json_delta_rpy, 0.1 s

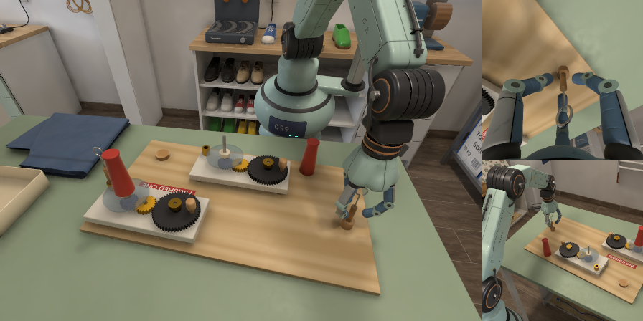R 516 205 894, 1 0 -100, 93 37 1, 36, tips 0 -26 146, 22 13 146, -23 13 146. Base. Camera 924 84 1318, -73 -22 -65, -30 95 1

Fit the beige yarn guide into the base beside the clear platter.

{"arm": {"position": {"x": 0.2, "y": 0.3, "z": -0.1}, "grip": 0.24, "thumb": {"thumb_x": 0.0, "thumb_y": 2.5, "thumb_z": 0.0}, "index": {"index_x": -2.0, "index_y": -0.9, "index_z": 0.0}, "middle": {"middle_x": 1.4, "middle_y": -0.9, "middle_z": 0.0}}}
